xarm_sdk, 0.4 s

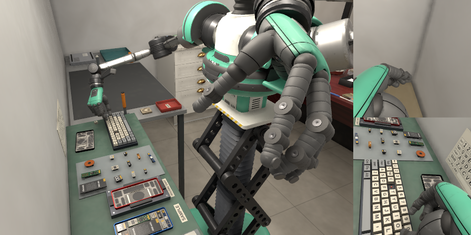R 422 -403 68, -31 13 -94, 55 83 -6, 14, tips 15 26 125, 15 68 125, 7 43 75, -10 40 66, -22 39 60. L 377 496 500, 73 6 -68, 4 -100 -5, 96, tips 15 12 123, 21 -106 124, 4 -106 125, -13 -107 122, -28 -104 102. Base. Camera 504 666 626, -33 -81 -49, -92 38 -2
right.set_servo_cartesian([421.7, -403.0, 68.2, -176.1, -18.9, 145.5])
right.set_gripper_position(124)
right.move_thumb(15.1, 26.3, 124.7)
right.move_index(15.3, 67.5, 125.3)
right.move_middle(6.6, 43.1, 74.7)
right.move_ring(-10.0, 40.4, 66.4)
right.move_little(-21.7, 38.9, 59.9)
left.set_servo_cartesian([376.8, 496.0, 500.4, -176.2, -46.9, -0.6])
left.set_gripper_position(850)
left.move_thumb(15.0, 12.0, 123.1)
left.move_index(21.1, -105.6, 124.2)
left.move_middle(3.9, -106.2, 125.3)
left.move_ring(-12.6, -106.9, 121.5)
left.move_little(-28.2, -104.4, 102.2)
base.move(0.0, 0.0, 0.0)

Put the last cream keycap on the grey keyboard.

right.set_servo_cartesian([443.3, -436.8, 67.8, -179.0, -19.4, 129.6])
right.set_gripper_position(123)
right.move_thumb(15.3, 26.0, 124.7)
right.move_index(15.0, 67.8, 125.5)
right.move_middle(6.6, 43.1, 74.9)
right.move_ring(-10.0, 40.4, 66.8)
right.move_little(-21.5, 38.9, 60.0)
left.set_servo_cartesian([376.3, 496.6, 500.2, -176.2, -46.9, -0.5])
